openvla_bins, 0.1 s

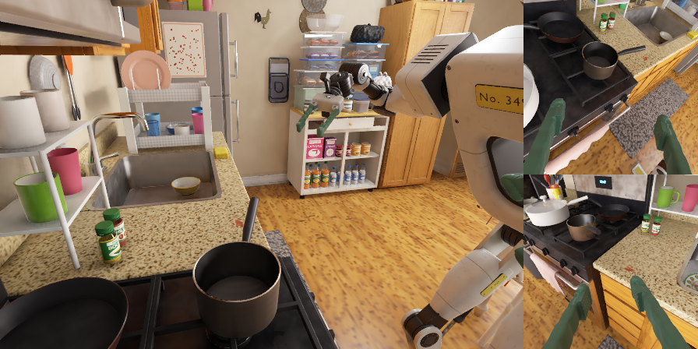R 156 -148 913, -52 71 -48, -83 -29 48, 56. L 259 43 277, -60 42 68, 53 -42 73, 124. Camera 1371, 1 -92 -39

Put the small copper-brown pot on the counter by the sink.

129 143 124 129 114 132 115 128 128 128 128 128 128 255
